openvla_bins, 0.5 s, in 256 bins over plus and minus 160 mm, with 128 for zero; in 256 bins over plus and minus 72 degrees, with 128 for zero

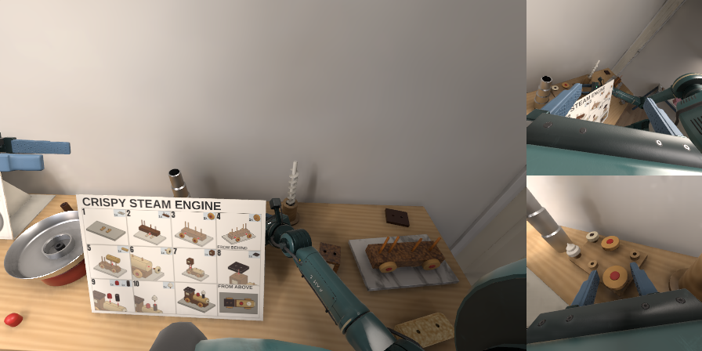R -29 142 764, -52 -10 85, 81 -38 45, 56. L -326 -32 369, 91 0 41, 40 25 -88, 110. Base. Head -17 41. Camera 1431, 0 -75 -66

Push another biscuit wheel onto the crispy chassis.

128 128 128 128 128 128 114 128 128 128 128 128 128 255 128 128 128 128 128
